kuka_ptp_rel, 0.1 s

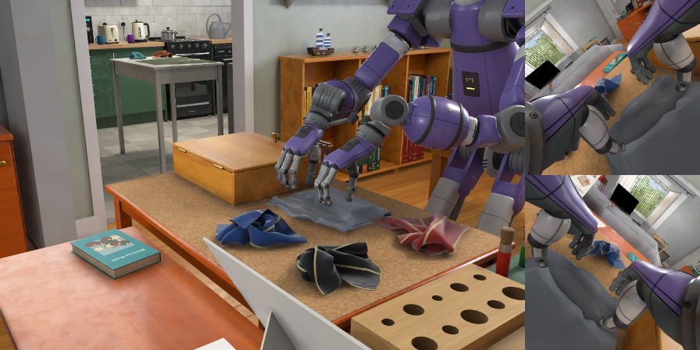R joints 61 14 -42 82 15 -66 28, 611 -51 840, 7 0 -100, 98 21 7, 50, tips 15 14 125, 21 79 125, 4 79 125, -13 80 122. L joints 57 14 -34 84 14 -66 22, 610 78 839, 7 0 -100, -98 20 -7, 50, tips 15 -14 125, 21 -79 125, 4 -79 126, -13 -80 122. Torso joints 454. Base. Camera 1370 905 1239, -53 -79 -30, -83 56 -1

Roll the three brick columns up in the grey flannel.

R: PTP_REL {A1 -0.82, A2 0.40, A3 -0.20, A4 1.54, A5 -0.56, A6 0.19, A7 0.16}
R: GRIP(49.6)
L: PTP_REL {A1 -0.79, A2 0.30, A3 -0.18, A4 1.34, A5 -0.30, A6 0.22, A7 0.01}
L: GRIP(50.0)
